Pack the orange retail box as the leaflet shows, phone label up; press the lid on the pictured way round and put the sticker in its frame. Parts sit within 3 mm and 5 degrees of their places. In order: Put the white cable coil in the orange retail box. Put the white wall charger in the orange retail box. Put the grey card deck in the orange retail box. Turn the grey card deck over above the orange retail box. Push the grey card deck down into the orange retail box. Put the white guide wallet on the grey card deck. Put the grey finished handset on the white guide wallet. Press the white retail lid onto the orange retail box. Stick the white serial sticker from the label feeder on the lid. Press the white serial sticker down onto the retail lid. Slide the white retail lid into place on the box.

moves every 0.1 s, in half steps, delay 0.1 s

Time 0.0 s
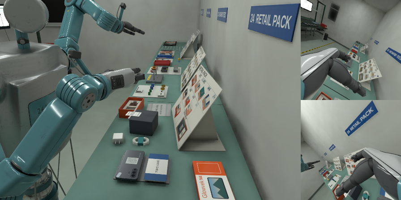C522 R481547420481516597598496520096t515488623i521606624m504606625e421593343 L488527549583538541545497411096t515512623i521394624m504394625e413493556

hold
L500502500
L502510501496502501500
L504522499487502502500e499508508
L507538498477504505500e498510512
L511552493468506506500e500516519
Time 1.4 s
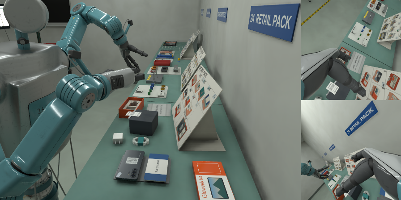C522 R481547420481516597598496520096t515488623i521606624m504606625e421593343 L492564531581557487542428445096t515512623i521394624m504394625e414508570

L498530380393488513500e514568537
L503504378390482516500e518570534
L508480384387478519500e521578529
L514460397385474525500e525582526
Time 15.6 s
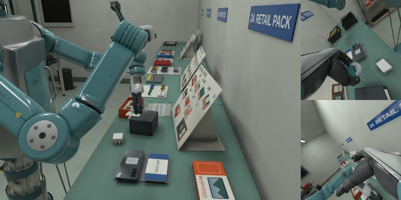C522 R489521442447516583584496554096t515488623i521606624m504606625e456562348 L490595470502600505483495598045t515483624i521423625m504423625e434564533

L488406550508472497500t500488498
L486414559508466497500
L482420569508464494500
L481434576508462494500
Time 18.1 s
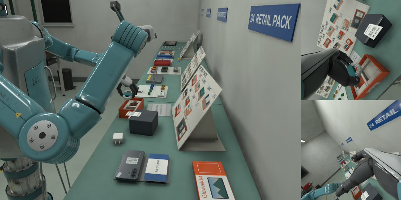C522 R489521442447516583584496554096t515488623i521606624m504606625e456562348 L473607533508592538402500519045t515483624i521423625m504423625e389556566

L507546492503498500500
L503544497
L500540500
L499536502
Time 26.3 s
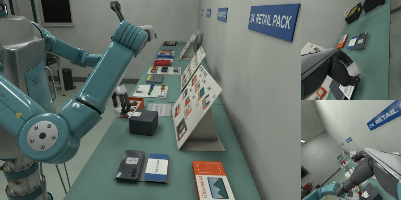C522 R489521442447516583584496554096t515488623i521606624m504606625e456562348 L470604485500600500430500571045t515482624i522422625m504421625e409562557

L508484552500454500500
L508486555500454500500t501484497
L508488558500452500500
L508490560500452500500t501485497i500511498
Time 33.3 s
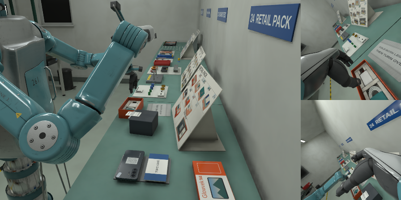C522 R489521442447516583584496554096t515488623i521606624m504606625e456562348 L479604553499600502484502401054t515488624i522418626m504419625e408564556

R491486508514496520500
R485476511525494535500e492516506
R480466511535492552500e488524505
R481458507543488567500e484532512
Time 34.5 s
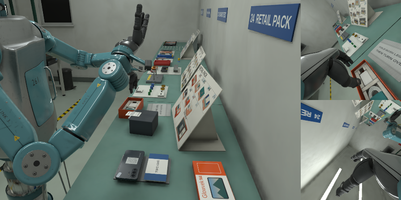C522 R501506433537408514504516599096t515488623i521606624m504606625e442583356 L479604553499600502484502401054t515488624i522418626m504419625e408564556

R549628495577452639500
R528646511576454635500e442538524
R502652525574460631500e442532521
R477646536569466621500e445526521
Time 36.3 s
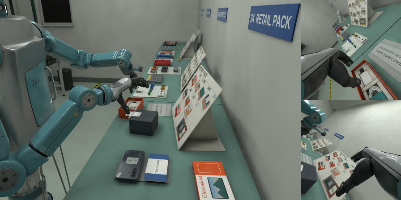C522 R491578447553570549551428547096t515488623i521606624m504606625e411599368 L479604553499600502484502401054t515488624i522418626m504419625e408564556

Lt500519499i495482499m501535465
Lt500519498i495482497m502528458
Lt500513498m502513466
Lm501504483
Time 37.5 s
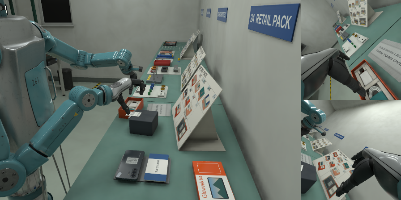C522 R491578447553570549551428547080t515488623i517605624m504560609e411599368 L479604553499600502484502401072t515512623i516394624m506456575e408564556

hold
Rm500498492
Rm500500494
Rm500500496
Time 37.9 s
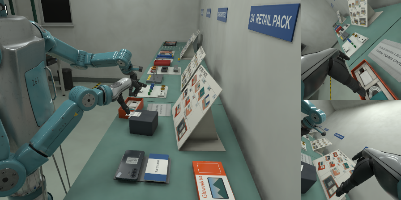C522 R491578447553570549551428547072t515488623i515605624m506544578e411599368 L479604553499600502484502401072t515512623i516394624m506456575e408564556

hold
hold
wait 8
L504496498485512508500t500497501i500501500
L508492499471524518500t500492502i499506502
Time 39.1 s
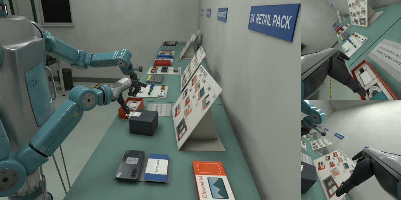C522 R491578447553570549551428547072t515488623i515605624m506544575e411599368 L479604552498600501483500401072t515512623i516394624m506456575e408564556

L511488499462534522500t500487501i499511501
L513488498456540523500t500488500i500515499
L512488495457544516500t500491498i500512497
L511488494464544505500t500492493i500510489
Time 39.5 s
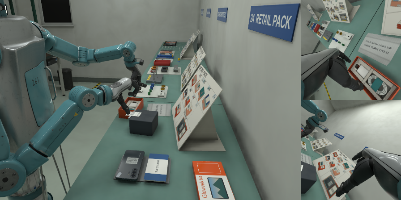C522 R491578447553570549551428547072t515488623i515605624m506544575e411599368 L481602551480595475460468414051t515499624i515409625m506456575e409560558

L508490494470540498500t501488486i501511484
L508490494475538489500t500489484i501511486
L508492494477542480500t500491488i501510492
L507490492476546473500t501489494i501510498
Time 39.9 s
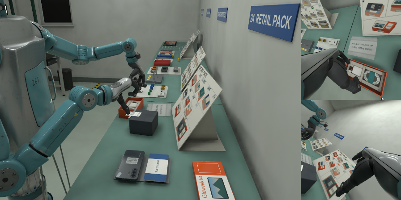C522 R491578447553570549551428547072t515488623i515605624m506544575e411599368 L482599549473589462435455439030t516485610i516423608m506456575e408558559

L505490491478546465500t501490498i501511500
L505490491483544459500t502489499i501507500e448496521
L504490490491540452500i501505500
L504490490498532448500t501495500i501504500
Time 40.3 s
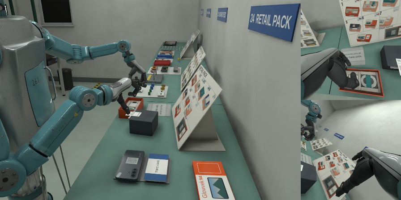C522 R491578447553570549551428547072t515488623i515605624m506544575e411599368 L484597547484589458409470471013t517473606i517434608m506457574e399558563

L501492490504520453500t500499500i500501500
L499494492508510457500t499503499i500504498m500500499
L502496491517502454500t500502500i500501500m501500500
L501498487523494449500t500501500i500501500m501500500e435514496
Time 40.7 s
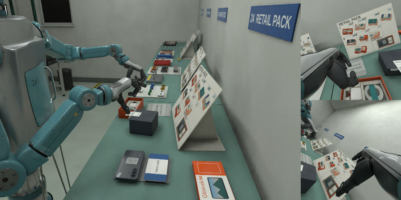C522 R491578447553570549551428547072t515488623i515605624m506544575e411599368 L485596545511593464401505484010t517472606i518437607m506457574e386557566

L499496480529488448500t501494499i501504499m500500498e440564466
L497498482534480452500t500498500i500500501m499500500e446608431
L499500489537474455500t500498500i500502500e454626401
L499500492537472455500i499498501e463626375
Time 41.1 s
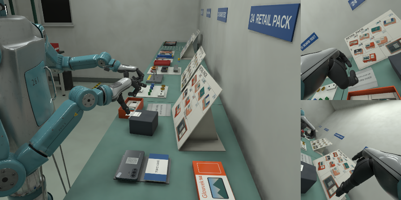C522 R491578447553570549551428547072t515488623i515605624m506544575e411599368 L487595543547588489413544480006t518469606i518439607m506457573e373569559

L501502490534474458500
L501504490530476465500
L501504493518484479500
hold
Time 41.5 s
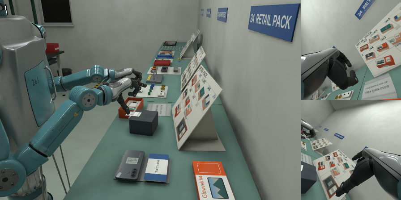C522 R491578447553570549551428547072t515488623i515605624m506544575e411599368 L487594542568571518432571480007t518469606i518438608m506457574e367592532

R500500503
hold
hold
hold
hold
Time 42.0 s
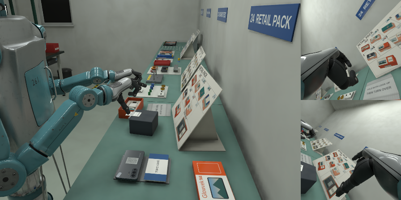C522 R491578448553570549551428547072t515488623i515605624m506544575e411599368 L487594542569570520433572480007t518469606i518438608m506457574e367594527

B500501500
B502506500
L500500500 B506514499
B511523499
B515532499
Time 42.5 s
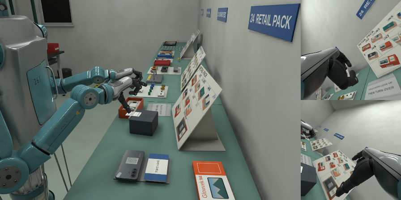C522 R492578451553569549551428547072t515488623i515605624m506544575e412599371 L489594546569569520433572480007t518469606i518438608m506457574e368594530

B518540498
B521547498
B523553498
B525556498
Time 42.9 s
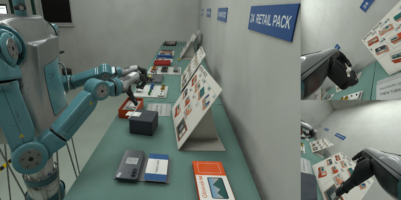C522 R498578471553569548552428547072t515488623i515605624m506544575e416599389 L495594565569570520433572480007t518469606i518438608m506457574e374594548

B527558498
B527560498
B527560497
B526558497
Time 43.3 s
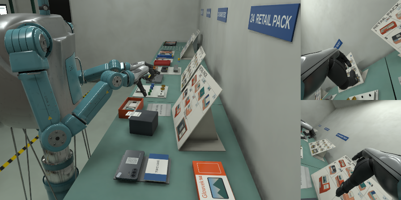C522 R506578498554570548552428546072t515488623i515605624m506544575e424599416 L504594592569570519433572481007t518469606i518438608m506457574e382594576

B524555498
R500500497 B522550498
B520544498
B517537499
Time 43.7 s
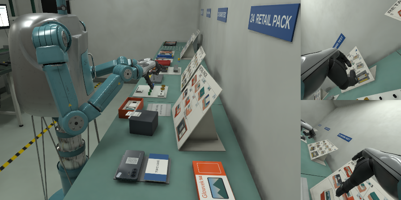C522 R514578523554570547552428546072t515488623i515605624m506544575e431599442 L512594617569570518433572481007t518469606i518438608m506457574e391594602

B513529499
B509521499
B505512499
hold
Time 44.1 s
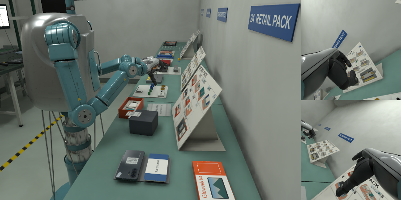C522 R517578535554570547552428546072t515488623i515605624m506544575e435599456 L516595629569570518433572481007t518469606i518438608m506457574e395594616

hold
B500500500
hold
hold
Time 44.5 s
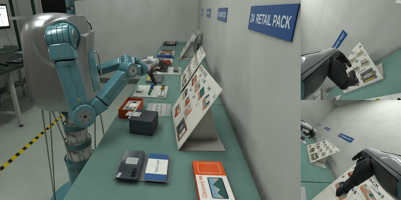C522 R517578534554569547552428546072t515488623i515605624m506544575e435599457 L516594629569570518433572482007t518469606i518438608m506457574e396594617

hold
hold
hold
hold
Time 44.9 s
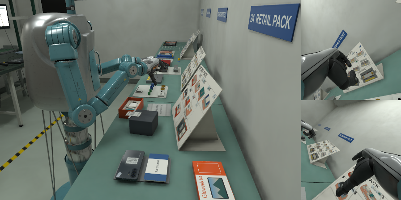C522 R518578535554570547552428546072t515488623i515605624m506544575e435599457 L516594629569570518433572481007t518469606i518438608m506457574e396594617

hold
hold
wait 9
R500502500497498500500i500498501 L501500498500502503500
R498518499486492504500t500506502i500489502 L503500487503512515500
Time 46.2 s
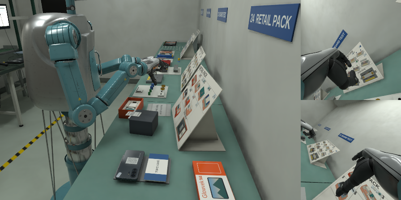C522 R518578535554570547552428546072t515488623i515605624m506544575e435599457 L516594629569570518433572481007t518469606i518438608m506457574e396594617

R498534499477484509500t500511501i500483499 L505502475506522531500
R498544499471478510500t500511501 L505504465508528543500
R497548497470474511500t500511500i500490491 L505506460510534550500
R498546496473476511500t500509496i501490484 L504510454512540551500
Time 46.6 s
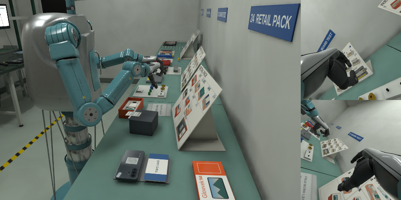C522 R517586534545580540549441564053t515499625i515588623m506544575e443596451 L517596623553584512415553497007t518469606i518438608m506457574e401585634

R498546499475478511500t500511490i501489486 L504514451511546546500
R498558499473474514500t500512483i501490491 L502520447512552536500
R497574497470468517500t500509485i501490497 L502524442511558527500
R498582496471466520500t501510491i501490500 L503526437509560518500
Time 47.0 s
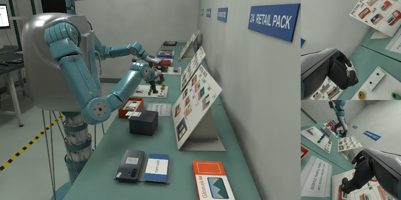C522 R516598534530591529539460583031t516513612i516574608m506544575e453590444 L517600612527596507409524533007t518469606i518438608m506457574e416569648

R497584497472464521500t501510497i501490500 L501528439507558511500
R497584497475466521500t501511499i500495500 L501528446506550505500
R497584497478468521500t501510500i500496500 L501526452506544502500
R498572499482474519500i500498500 L501532446506550502500
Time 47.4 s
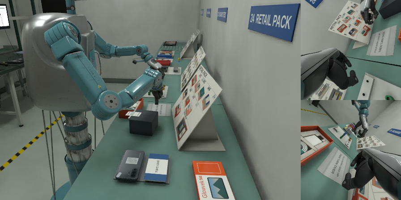C522 R514617532510598515520483597014t517525607i517565608m506544574e464584444 L517606600522598503427514567007t518469606i518438608m506457574e425567648

R498554499486480514500t500501500i500499500 L500540440507558504500
R498530499492488506500t500500498i501494497m500500498 L501544436507562504500
R500510500499496502500t500498500i500499500m501500500 L501548436506564508500
Rt500501500i500499500m500500501 L503550437503562515500
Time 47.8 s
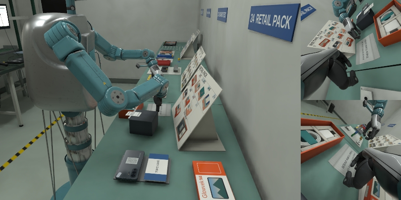C522 R513627532501600507508493599009t517529606i518561607m506543573e468582449 L517615587519598499462508592007t518469606i518438608m506457574e435569642

R500500500t501506498i501496498m500500499 L503552440499560520500
Rt500502500i500501500m499500500 L502546447498552522500
Rt500501500 L502538457497542519500
Rm500500501 L502522476500524510500
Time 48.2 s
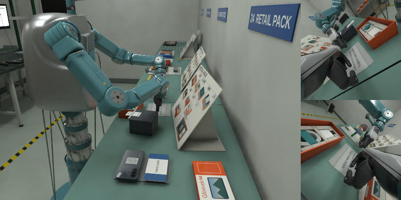C522 R514627532501600507509493599005t518532605i518560607m506543573e468582449 L517625574503600493501507600007t518469606i518438608m506457574e452572627

L502508491502508504500
hold
hold
R502520501 L500518503
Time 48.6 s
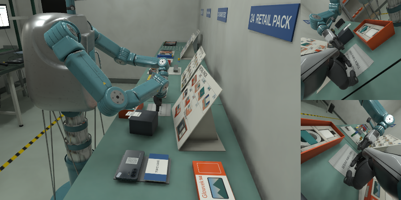C522 R513627532501600507509493599007t517531606i518562608m506543574e468582449 L517627572499600493508507599007t518469606i518438608m506457574e457571621

R502536504499500502500 L500536503
R499538504 L500538500
R500532503 L502532501
R500526500 L502526501
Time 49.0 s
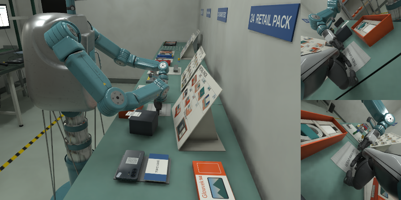C522 R514634532500600507509493599007t517531606i518562608m506543574e468584451 L517634572499600493508507599007t518469606i518438608m506457574e457573619

R500520500 L500520500
R500512500 L500512500
hold
hold
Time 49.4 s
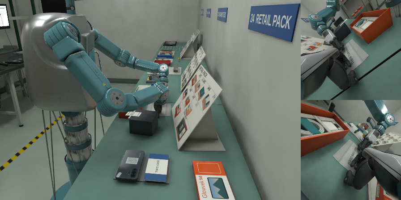C522 R514637532500600507509493599007t517531606i518562607m506543574e467584453 L517637572499600493508507599006t518469606i518438607m506457574e458574617

R499504504t500500501 L500504497
R501504508 L499504492i500499501
R501504511i499501501 L498502490t500499501
R501502511 L499500492
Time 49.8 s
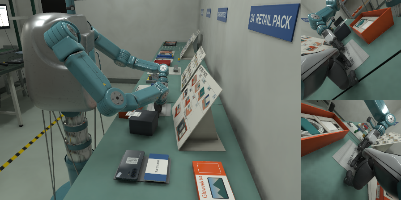C522 R514637533500600507509493599007t518531606i518562607m506543574e467584453 L517637571499600494508507599006t518469606i518439607m506457574e458574617

R501492508 L499492494i499498501
R499478507 L499478494498502499500
R501456506t500502499 L499456494
R499440504 L499440494t500497498i500501499
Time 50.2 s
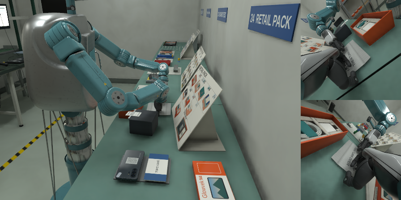C522 R514634534500600506509494599009t518530608i518563608m506543574e468584453 L517634571500600494509506599009t518470608i518437608m506457574e457574618

R499432504t500503498 L499434494
R502432504 L500434497
R501434506t500505497 L500434497t500496497
R498436509500502500500 L502436501499502502500t500495497
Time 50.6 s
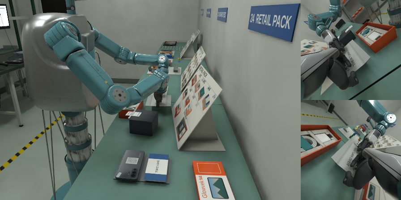C522 R514620534500600507509493599010t518529608i518563608m506543574e470581451 L517620571500600494509506599009t518471608i518437607m506457574e457570622

R491452529500512500500 L507454519499512502500
R489472548500520500500t500506497 L512474536500520500500t500495497
R491486539502514501500 L510486526500516500500t500495497
Lt500494497
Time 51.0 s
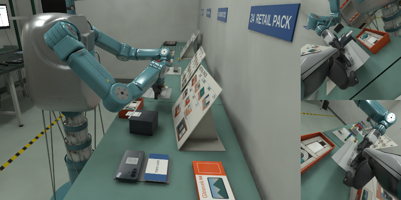C522 R512612540501600506518494598009t518529607i518563608m506543574e472580453 L519612577500600494517506598008t518470607i518437607m506457574e460566624

Rt500507497
R499498504501500498500 L498498493
hold
Rt500508496 Lt500494497
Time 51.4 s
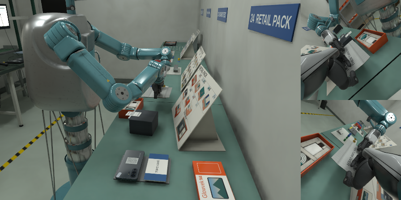C522 R512612540501600506519493598009t517529607i518563608m506543574e472580454 L519612577499600494519506598008t518470606i518437607m506457574e461565624

hold
hold
Rt500508496 Lt500493497
Rt500509496i500499500
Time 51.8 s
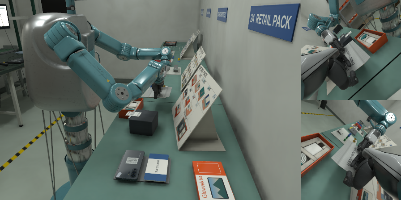C522 R512612540501600506519493598009t517530607i518563608m506543574e472580454 L519612577499600494519506598007t518470606i518437607m506457574e460565624

B494499500
Rt501509496 B480497501
B465495502
Ri500500499 B453494503
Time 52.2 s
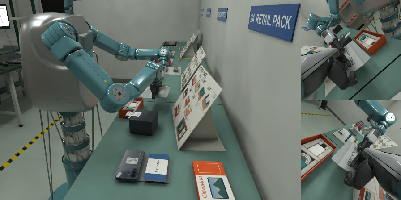C522 R507613539501600506519494598008t517530606i518562608m506543574e469580453 L514613576499600494518506598008t518470607i518437607m506457574e457565623

Lt500492496 B447493504
B447493504
B453494503
Ri500500501 B464495502
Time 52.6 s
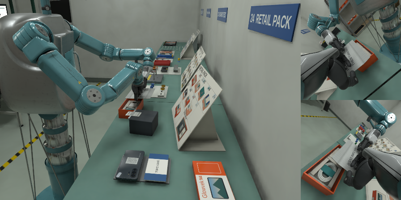C522 R484612534501600506518493598007t517531606i518562607m506543574e448580448 L490612572499600494517506598007t517470607i518437607m506457574e434565618

Rt501508497 B478497501
Lt500491496
hold
Lt501491496
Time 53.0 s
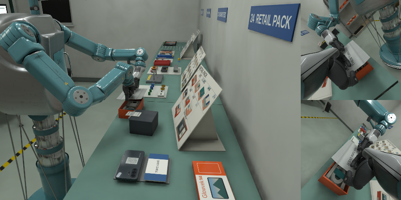C522 R475612532501600506517493598008t518531607i518563608m506543574e437580445 L482612570499600494517506598007t517469607i518437607m506457574e423565615

hold
hold
hold
Rt501509496
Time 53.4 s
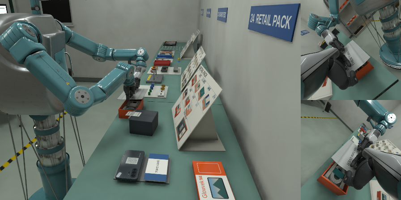C522 R476612532501600506517494598008t518531607i518563608m506543574e438580446 L483612570499600494517506598007t517469606i518437607m506457574e423565615

hold
hold
R499514523 L499518504
R499534538 L497538516497500500500
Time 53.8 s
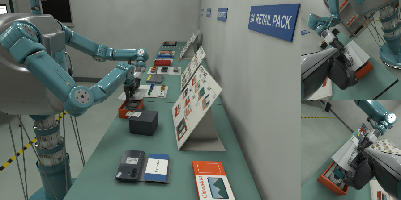C522 R476613533501600506518493598008t518531607i518563608m506543574e438580446 L483612570499600494517506598007t517469607i518437607m506457574e423565615

R497542540 L497546516
R498538533 L498542509t501491496
R499530520 L498532499t501491496
R498520511 L500524494
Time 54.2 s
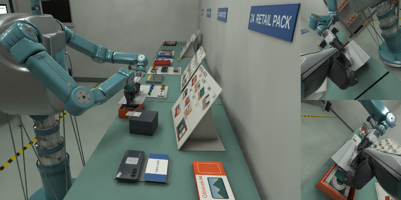C522 R476622538501600506517494598009t518530607i518563608m506543574e436583451 L482622575499600493517507598008t518470607i518437607m506457574e422567615

R497508500 L500512500500502500500
R496494489 L502496510
R496470480 L504470517
R495446475 L505446525t500495498
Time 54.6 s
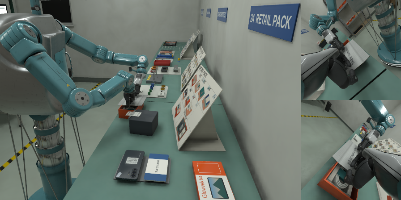C522 R475623537501600507517493598002t518536604i518563608m506543574e435584450 L483623577499600493518507598001t518464604i518437607m506457574e423567614

R495438472t499496502 L505440528t499504502
R495446475t499493503 L505446525t499507503
R497468485t499493503 L503466515
Lt500504501
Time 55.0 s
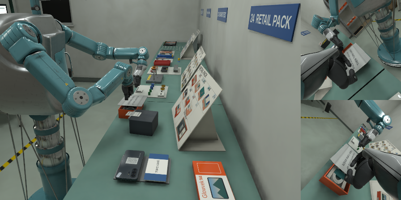C522 R474611531501600507517493598004t518534605i518563608m506543574e437581444 L484611582499600493517507598004t518466606i518437607m506457574e423563618

hold
Rt500499500
hold
Rt501496504i499504505m500500504
Rt501485514i499517515m499502520
Rt500471518i501533517m498522542
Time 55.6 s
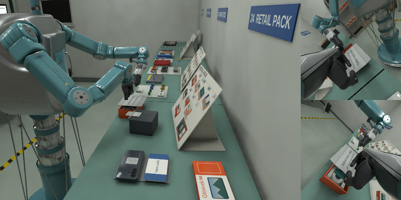C522 R474610531501600507517493598010t518530609i517565611m506543576e437580444 L483610582499600493517507598006t518469606i518437607m506457574e423562618

Rt498463512i503534510m497555545
Rt499471504i505524501m499554530
Rt498484499i503511498m500540510
Rt498494499m501519500
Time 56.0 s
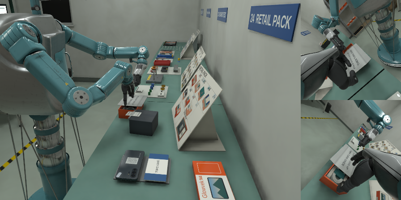C522 R474610531501600507517493598092t517491624i520603625m504593626e437580444 L483610582499600493517507598006t518469606i518437607m506457574e423562618

hold
Ri500501500
Rt500499500
L502500501t500502503i500499503m500500503
Lt500511512i498486514m500497518
